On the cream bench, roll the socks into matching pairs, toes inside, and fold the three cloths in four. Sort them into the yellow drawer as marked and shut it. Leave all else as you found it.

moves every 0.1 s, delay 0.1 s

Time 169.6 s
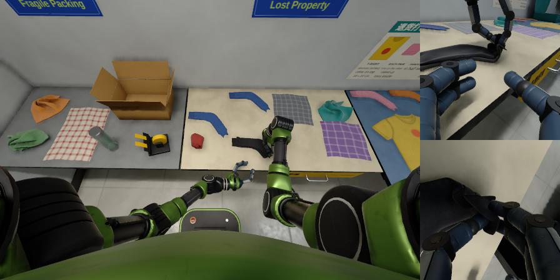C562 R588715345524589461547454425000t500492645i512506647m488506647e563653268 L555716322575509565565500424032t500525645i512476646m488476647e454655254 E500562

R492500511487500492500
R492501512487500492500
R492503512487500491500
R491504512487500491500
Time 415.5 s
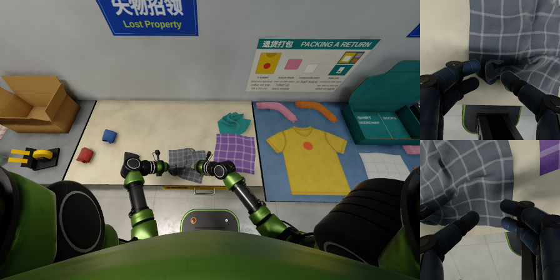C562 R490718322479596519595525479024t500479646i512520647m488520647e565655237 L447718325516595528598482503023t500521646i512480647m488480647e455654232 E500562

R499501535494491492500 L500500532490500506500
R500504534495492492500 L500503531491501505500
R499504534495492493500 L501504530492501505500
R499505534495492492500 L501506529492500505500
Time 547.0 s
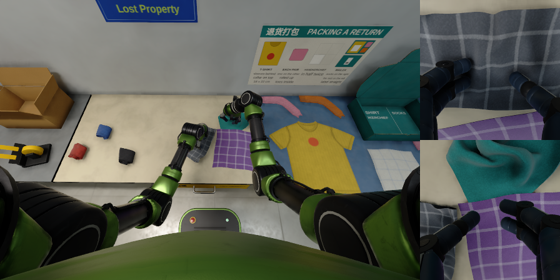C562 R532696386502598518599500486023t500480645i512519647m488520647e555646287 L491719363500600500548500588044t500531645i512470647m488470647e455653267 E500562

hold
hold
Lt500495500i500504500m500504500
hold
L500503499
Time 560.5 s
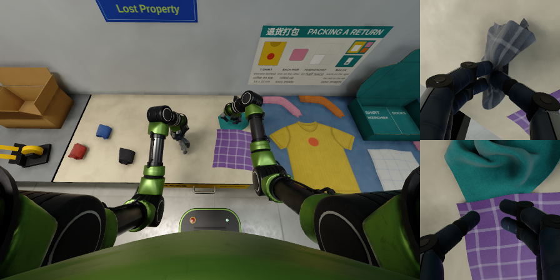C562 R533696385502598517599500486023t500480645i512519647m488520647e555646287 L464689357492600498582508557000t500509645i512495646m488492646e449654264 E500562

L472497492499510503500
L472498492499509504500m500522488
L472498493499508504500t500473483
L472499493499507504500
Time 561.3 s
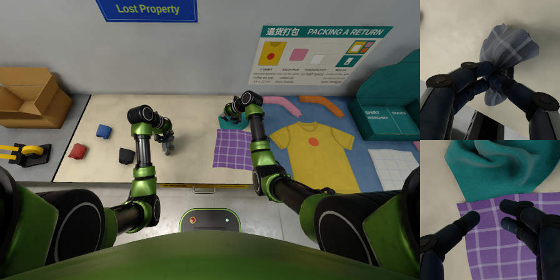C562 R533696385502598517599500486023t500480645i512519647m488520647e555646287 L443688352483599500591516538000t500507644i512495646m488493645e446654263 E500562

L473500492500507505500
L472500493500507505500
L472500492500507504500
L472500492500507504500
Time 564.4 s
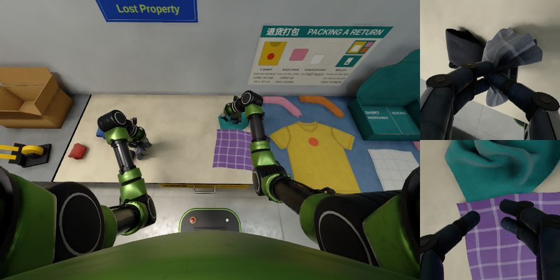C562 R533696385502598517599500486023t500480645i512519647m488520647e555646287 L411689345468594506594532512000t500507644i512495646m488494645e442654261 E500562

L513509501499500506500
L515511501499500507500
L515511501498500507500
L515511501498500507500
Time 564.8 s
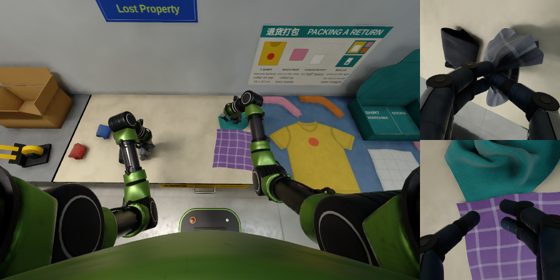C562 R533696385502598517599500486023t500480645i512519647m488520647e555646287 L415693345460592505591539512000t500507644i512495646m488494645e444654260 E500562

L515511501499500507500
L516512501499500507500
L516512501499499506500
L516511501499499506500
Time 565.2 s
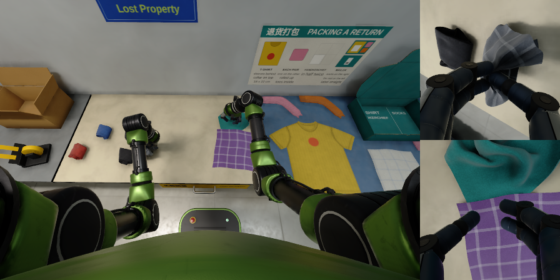C562 R533696385502598517599500486023t500480645i512519647m488520647e555646287 L420697346453588503588547511000t500507644i512495646m488494645e446655259 E500562

L515510501499499505500
L515511501499500505500
L515511502499500505500
L516511502498500505500
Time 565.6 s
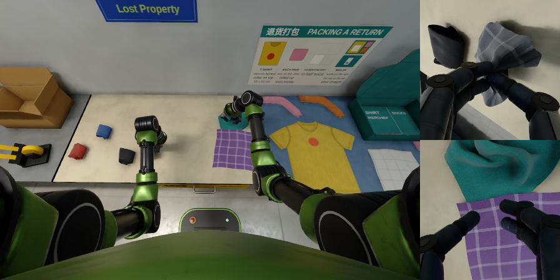C562 R533696385502598517599500486023t500480645i512519647m488520647e555646287 L426701347447585501584553511000t500507644i512495646m488494645e447655258 E500562

L516511502498499505500
L515511501498499505500
L515511501499499505500
L515510501499500505500
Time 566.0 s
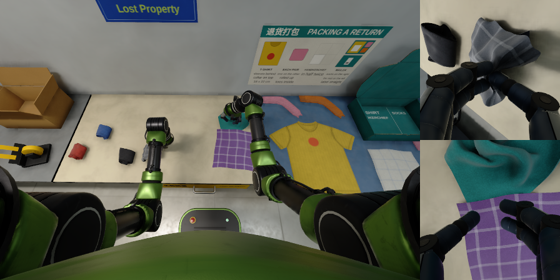C562 R533696385502598517599500486023t500480645i512519647m488520647e555646287 L431705348441581498580559510000t500507644i512495646m488494645e448654260 E500562

L516511501499500504500
L516510501499500504500
L516510501499499505500
L516510501499499505500
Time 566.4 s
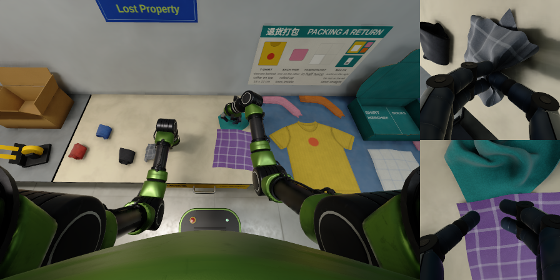C562 R533696385502598517599500486023t500480645i512519647m488520647e555646287 L436709348437577497577563510000t500507644i512495646m488494645e449654262 E500562

L516510501499499504500
L516509501498500503500
L517508501498499503500
L517507502
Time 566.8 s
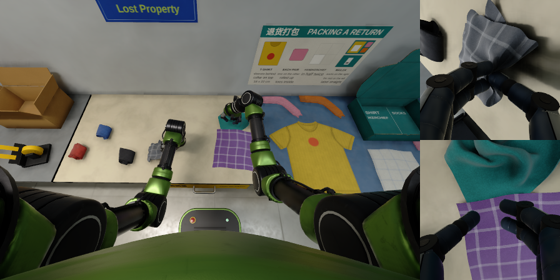C562 R533696385502598517599500486023t500480645i512519647m488520647e555646287 L442713349433574494573567509000t500507644i512495646m488494645e451654265 E500562

L517507502499499502500
L517506502499499502500
L517506501
L515505501499499501500
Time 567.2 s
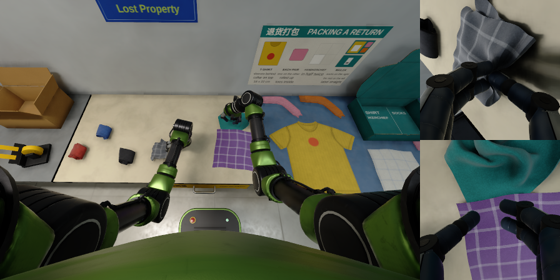C562 R533696385502598517599500486023t500480645i512519647m488520647e555646287 L448715350431572492571570509000t500507644i512495646m488494645e453653268 E500562

L511504500499499501500
L506502500
hold
hold
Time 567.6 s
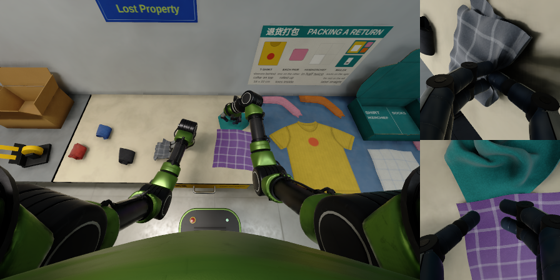C562 R533696385502598517599500486023t500480645i512519647m488520647e555646287 L451717350430571491570571509000t500507644i512495646m488494645e455652271 E500562

hold
L501498499501500498500m500521489
L502497499501500496500t500483490i500513492m500512493
L502496499501500494500t500504498i500494498m500494499
L502496499501500494500t500518501i500480500m500482501
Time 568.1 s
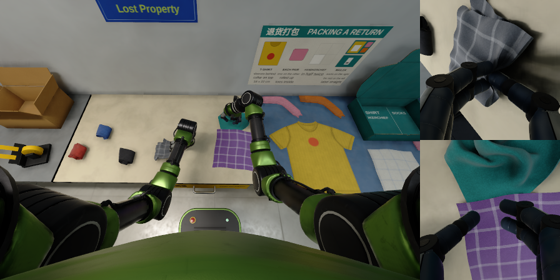C562 R533696385502598517599500486023t500480645i512519647m488520647e555646287 L452716350432573491572569509000t500507644i512495646m488493645e454652271 E500562

L502496499501500494500t500522502i500478501m500480501
L503496499501500493500i500481502m500483502
L503496500501500493500t500508501i500492501m500493501
L503496500501500493500
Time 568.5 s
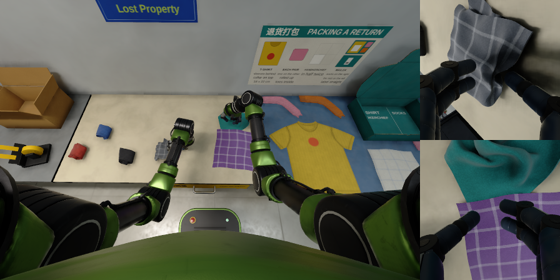C562 R533696385502598517599500486023t500480645i512519647m488520647e555646287 L453715350438578492577562510036t500527645i512474646m488474646e453652269 E500562

L503496500501500494500t500499500
L503497499501500494500i500501500
L503497499500500494500
L503497499500500494500
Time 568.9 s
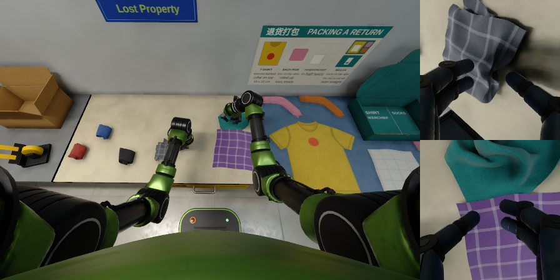C562 R533696385502598517599500486023t500480645i512519647m488520647e555646287 L454714350444583493582556511036t500527645i512474647m488474647e453653268 E500562

L502498500501500493500
L502498499501500494500
L502494499501500496500
L504489500
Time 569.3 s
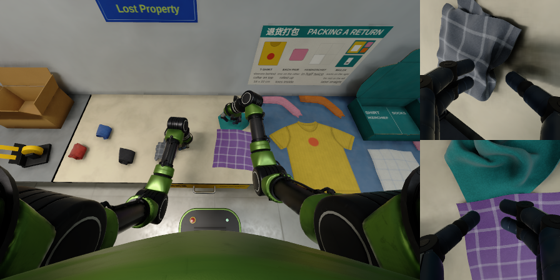C562 R533696385502598517599500486023t500480645i512519647m488520647e555646287 L455714350451587494586550511036t500527645i512474647m488474647e452653267 E500562

L505483501
L505478501500500499500
L499477502500501495500
L491479503501501491500
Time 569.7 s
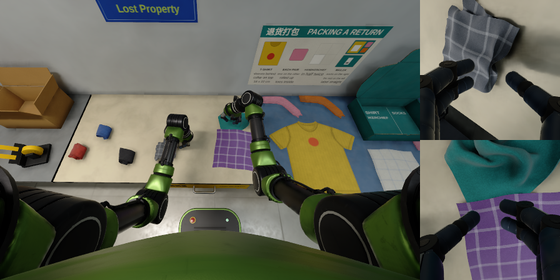C562 R533696385502598517599500486023t500480645i512519647m488520647e555646287 L457708351452588494587548511036t500527645i512474647m488474647e452653267 E500562

L483483503502501486500
L477487503502502483500
L474489504502502482500
L474490504502502483500
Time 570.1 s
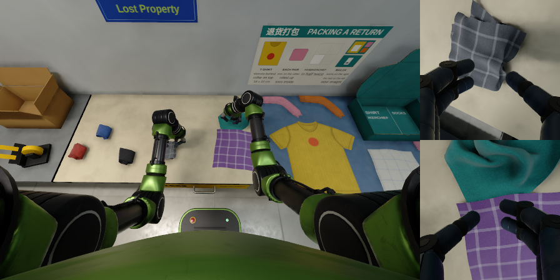C562 R533696385502598517599500486023t500480645i512519647m488520647e555646287 L451702352468595497594532510036t500527645i512474647m488474647e449653267 E500562

L474492504501502485500
L474493503501502487500
L477495502501501490500
L482496501501501492500
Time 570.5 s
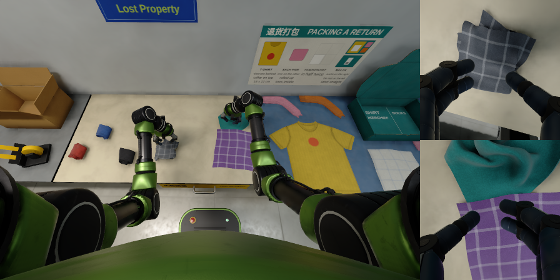C562 R533696385502598517599500486023t500480645i512519647m488520647e555646287 L443700354486599499599514508036t500527645i512474647m488474647e445653268 E500562

L489497500
hold
hold
hold
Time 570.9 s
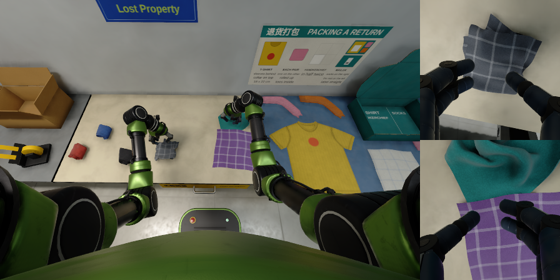C562 R533696385502598517599500486023t500480645i512519647m488520647e555646287 L439699355491600499599509507036t500527645i512474647m488474647e443652269 E500562

hold
hold
L501500498
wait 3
R501500498499500500500 L508500497t500497501i500504500m500505500
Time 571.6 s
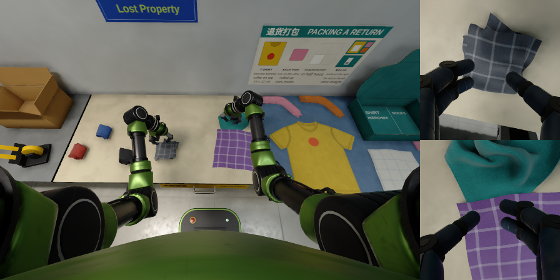C562 R533696385502598517599500486023t500480645i512519647m488520647e555646287 L439699354491600499599509507036t500527645i512474647m488474647e443653269 E500562

R502501497 L518500495500501499500t500496501i500505500m500506500
R503503497499499500500 L531500492t500496500i500505500
R504504496499499500500 L540500491500502499500t500497499i500502499m500503499
R505505495498499501500 L545501489500502499500t500488496i500509497m500509497
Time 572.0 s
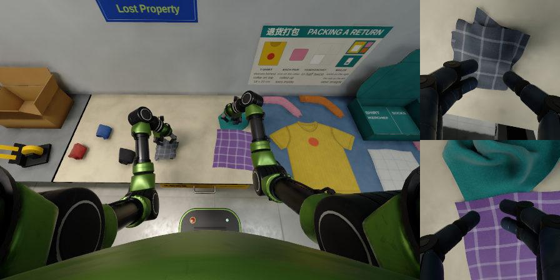C562 R534697385502599516599500487023t500480645i512519647m488520647e556646287 L446699353492600499599508506027t500523646i512479647m488479647e445653267 E500562

R505505495 L547501489500502499500t500496499i500503499m500503499
R505505495498500500500 L547501488500502498500t500491497i500507498m500507498
R505505495498500500500 L547501488500503498500t500504502i500497502m500497502
R505505495 L547501489
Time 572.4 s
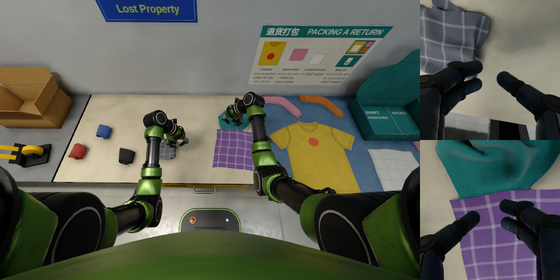C562 R535699383502599514599500487023t500480645i512519647m488520647e556646287 L463700349493600499600507504014t500515643i512484645m488485645e448654263 E500562

R505505495498499500500 L547501489500502498500
R505505495498499500500 L547501488500502498500
R505505496 L547501488500503498500m500499500
R505505496498500500500 L547501488
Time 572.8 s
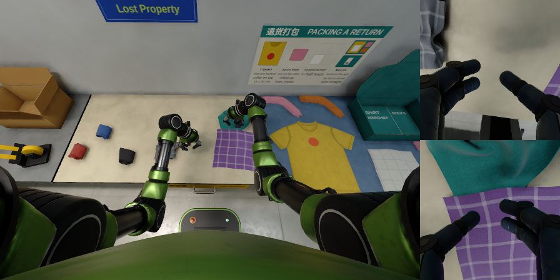C562 R537701382501599511599500488023t500480645i512519647m488520647e557646287 L479701345494600499600506501022t500520645i512481647m488481647e450654261 E500562

R504505496 L547501489500503498500
R504504496498500500500 L547501489
R504504496 L547501489500502498500
R504504496498499501500 L547501488500502498500
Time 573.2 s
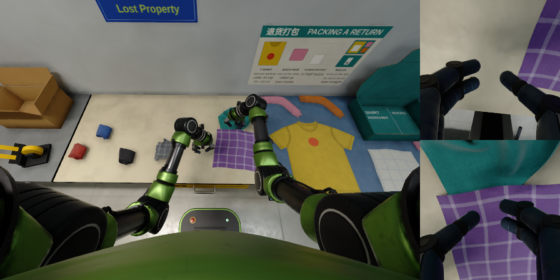C562 R538703381501600509599500488023t500480645i512519647m488520647e557646287 L496701342495600499600505498022t500520645i512480647m488481647e452654261 E500562

R503504496 L546501488500503498500
R503504496498499500500 L546503488
R503505496498500500500 L546504489501502498500
R505507495498500500500 L545508488500502498500
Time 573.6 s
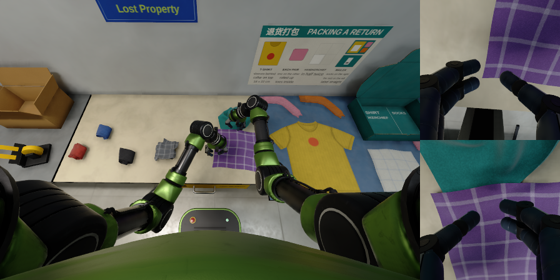C562 R540705380501600507599500489023t500480645i512519647m488520647e558646287 L513702338497600499600503495022t500520645i512480647m488481647e456654263 E500562

R506510494498500500500 L544512488500503498500
R506512493498499500500 L542517487500503498500
R505512494 L540520488
R504509495499499500500 L533518489500502498500
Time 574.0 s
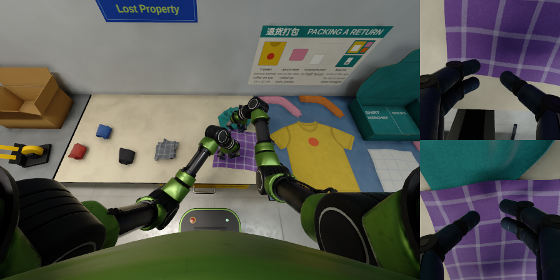C562 R542709378501600504599500489023t500480645i512519647m488520647e558646287 L528707334498600499600502492022t500520645i512480647m488481647e460653265 E500562

R502506496499500500500 L525514492
R501504497 L514508494
L506503497
hold
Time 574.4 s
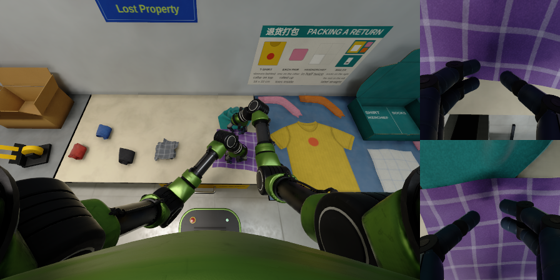C562 R542711377500600503599500490023t500480645i512519647m488520647e558646287 L537712331499600499600501490022t500520645i512480647m488481647e464652267 E500562

hold
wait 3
R499498499 L499499500
R498498499
hold
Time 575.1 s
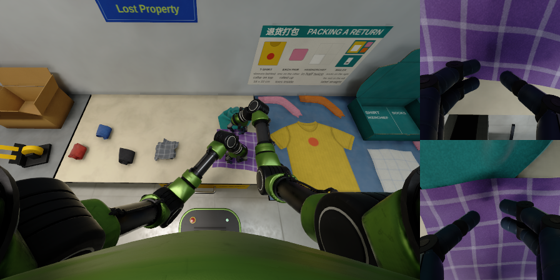C562 R543711377500600503599500490023t500480645i512519647m488520647e558646287 L537712331500600499600500490022t500520645i512480647m488481647e464652267 E500562

L499499499
hold
hold
R500505499 L499505499
R500510499 L499510499
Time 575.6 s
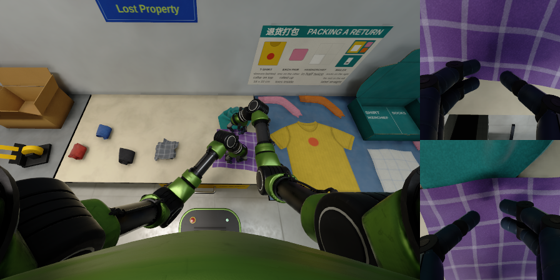C562 R542711377500600503599500490023t500480645i512519647m488520647e558646287 L537712331500600499600500490022t500520645i512480647m488481647e464652267 E500562

R500514499 L499514499
R499514499 L499515499
R499514499 L499515499
R499513499 L499514499
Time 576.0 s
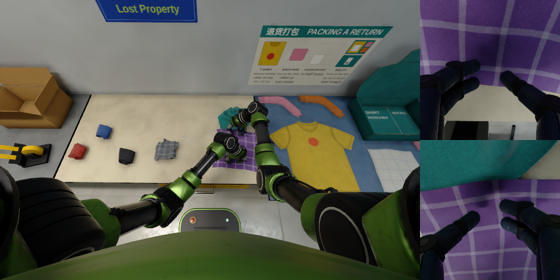C562 R542715377500600503599500490023t500480645i512519647m488520647e558646287 L536716331500600499600500490022t500520645i512480647m488481647e464652267 E500562

R500509499 L499509499
hold
hold
hold
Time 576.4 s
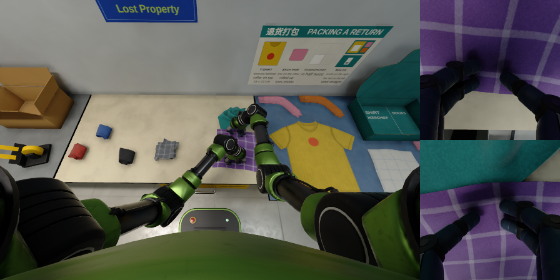C562 R542719377500600503599500490023t500480645i512519647m488520647e559645288 L536720331500600499600500490022t500520645i512481647m488481647e465652267 E500562

hold
R499500500 L499502499m500499500
R499501500
hold
R500500499 L499501499
R500500499
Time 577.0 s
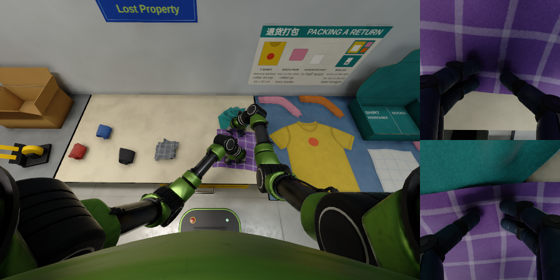C562 R542719377500600503599500490023t500480645i512519647m488519646e559645289 L536720332500600500600500490022t500520645i512481646m488481646e465652267 E500562

R500501499 Lt500501500
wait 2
Rt500504500i500495500m500496500 Lt500496500i500504500m500503500
Rt500505500i500494500 Lm500504500
Rm500496500 L499502498i500505500m500504500
Rt500505500i500494499m500496500 Lt500495500i500504500m500504500
Rt500505500i500494499m500496500 L499502498i500504500m500504500
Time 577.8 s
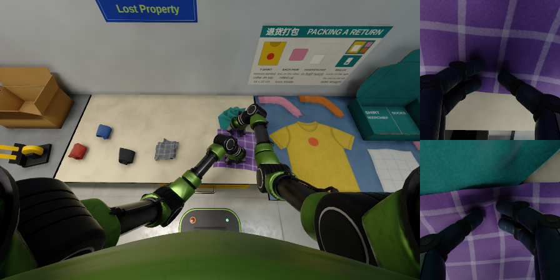C562 R542720377500600503599500490014t500484645i512515647m488516646e559645289 L537720332500600500600500490016t500517645i512484646m488484646e465652267 E500562

Ri500495500m500496500 Lt500496500i500504500m500504500
R500502499t500504500i500495500m500496500 Lt500496500i500504500m500504500
Rt500504500i500496500m500496500 Lt500496500i500504500m500504500
R500501499t500504500i500495500m500496500 Lt500496500i500504500m500504500
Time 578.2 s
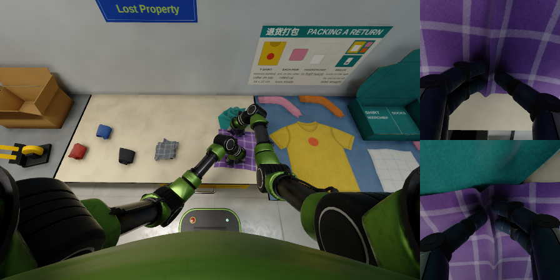C562 R542720377500600503599500490004t500489645i512509647m488512646e559645289 L537720332500600500600500490008t500513645i512489646m488488646e465652267 E500562

Rt500504501i500495500m500496501 Lt500496500i500504500m500504500
Rt500504501i500495500m500496501 Lt500496500i500504500m500504500
R499502498t500505500i500494499m500496500 Lt500496500i500504500m500504500
Rt500501500i500494499m500494500 Lt500495500i500504500m500504500
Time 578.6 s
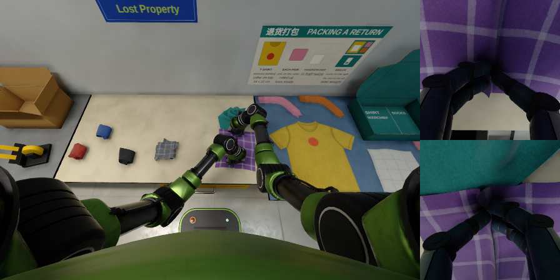C562 R542719377500600503599500490000t500493646i512506647m488508647e559645289 L537720332500600500600500490000t500510645i512493646m488492646e465652268 E500562

R500502498m500494500 Lt500495500i500505500m500505500
Ri500497498m500493499 Lt500496500i500506500m500505500
Rt500512494i500490495m500492496 Lt500499499i500504499m500506499
R499502499t500522488i500483491m500486492 Lt500488494i500510496m500509496
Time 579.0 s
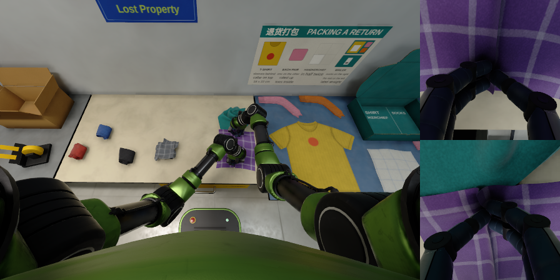C562 R542719377500600504599500490000t500492647i512504648m488504648e559645289 L537719332500600500600500490000t500509647i512494648m488494648e465652268 E500562

Rt500529482i500477487m500480488 L499503498t500478488i500517491m500516491
L499502498t500470482i500522487m500522487
Rt500527484i500478488m500481489 Li500522488m500520489
hold
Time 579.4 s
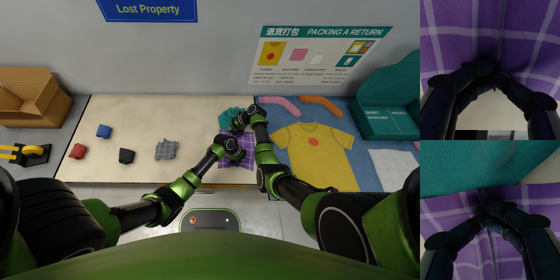C562 R542720377500600503599500490000t500494645i512503647m488503646e559645289 L537719332500600500600500490000t500507646i512495647m488497646e465651268 E500562

Lt500473484
L499502498
hold
L499503498
hold
R500501499 L498502498
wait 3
R500498499 L499498498
R499493499 L499494497501500500500
R499486500 L500487498
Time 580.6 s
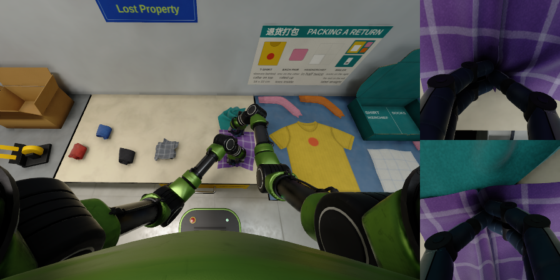C562 R542720377500600503599500490000t500495645i512503647m488503646e559645289 L536719332500600500600500490000t500507645i512495647m488498646e465652267 E500562

R499480500 L500480498502501500500
R499476500 L500477498
R498476499 L500477498
R498476499 L500477499501500500500
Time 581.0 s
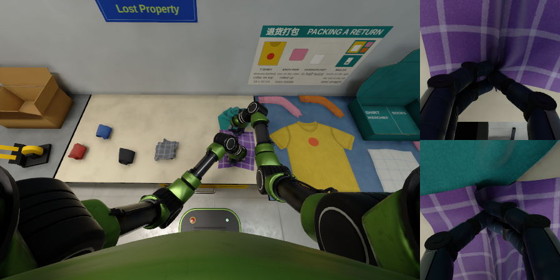C562 R542714377500600503599500490000t500495645i512503647m488503646e558646287 L537714331500600502599500490000t500507645i512495647m488498646e464652266 E500562

R498477500 L500477499
R499480500 L500480499501500500500
R499485500 L500485498501500500500
R499491499 L500491498
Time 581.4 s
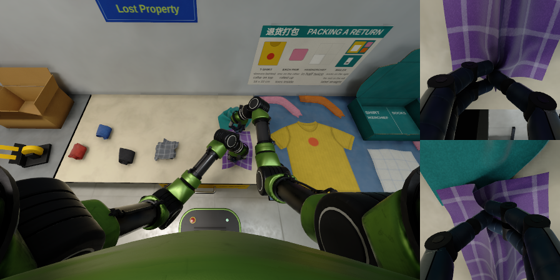C562 R542706377500600503599500490000t500495645i512503647m488503646e558646286 L537706331500600503599500490000t500507645i512495647m488498646e463652265 E500562

hold
hold
hold
R498494500t500525485i500480489m500482490 L498495500501500500500t500475485i500520489m500517491
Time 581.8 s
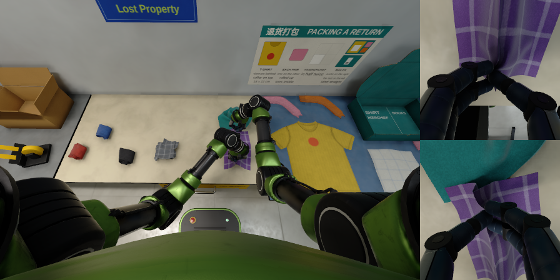C562 R542704377500600503599500490000t500495645i512503647m488503646e558646286 L537704331500600503599500490000t500507645i512495647m488498646e463652265 E500562

R496488500501500500500t500522487i500482490m500484491 L496489500t500477487i500519490m500515492
R494480500t500521489i500483492m500486493 L493481500503500500500t500479489i500517492m500514493
R492476500502499500500t500519490i500484492 L491476500503500499500t500480490i500516493m500513494
R489473501i500485493m500487494 L489473501504500499500t500481490i500515493m500512494
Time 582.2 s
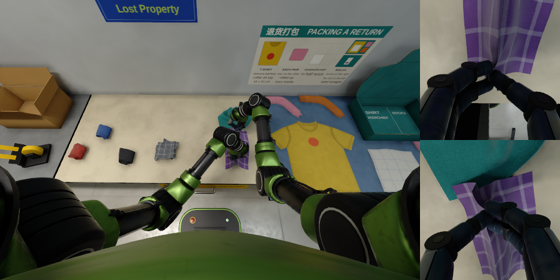C562 R540699377500600504599500490000t500494645i512503647m488504646e558646286 L535700332500600505599500490000t500507645i512495647m488498646e463652264 E500562

R486473502502500500500t500518491m500488494 L487473502504500499500t500481491
R482476503i500486493 L483476503504501500500t500482491i500515493m500511494
R479481504502501500500t500517491 L478481505503501500500
R477486505501502500500 L474486506502502500500i500514493
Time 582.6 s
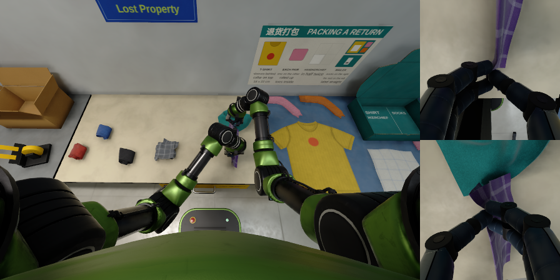C562 R535691378500600506600500490000t500495645i512503647m488504647e557646287 L531691333501599510599500489000t500507646i512495647m488498646e460653263 E500562

R475491506501502500500m500488494 L472491507502502500500t500483491
R474494507501502500500 L471494507502502500500m500511495
R474496506m500489494 L471497507502502500500
R474497506501502500500t500516492 L471498507502502500500t500483492
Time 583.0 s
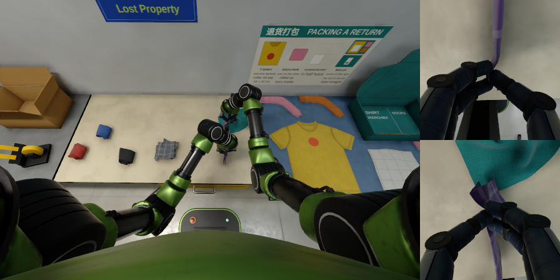C562 R527688381501600507599500488000t500494645i512503647m488504647e554645289 L521688336502599513599500487000t500507646i512495647m488497646e457654261 E500562

R473498506501502500500 L471498507
R473498507501502500500 L471498507502501500500
R473498507501502500500 L471498507502502500500
R474498507 L471498507502502500500
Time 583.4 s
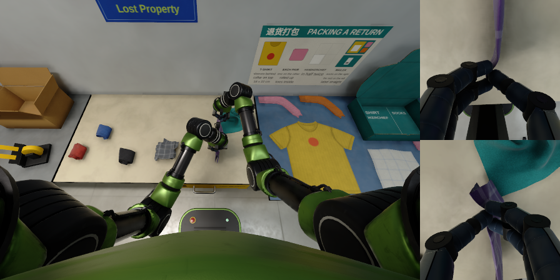C562 R518687383501600508599500486000t500494645i512503647m488504646e550643291 L511687339503599515599499485000t500507646i512494647m488497646e454654259 E500562

R473498506501502500500 L470499507502502501500
R474498507502502500500 L471499507502502500500
R474498506 L471498507
R474498507501502500500 L471498507502502500500
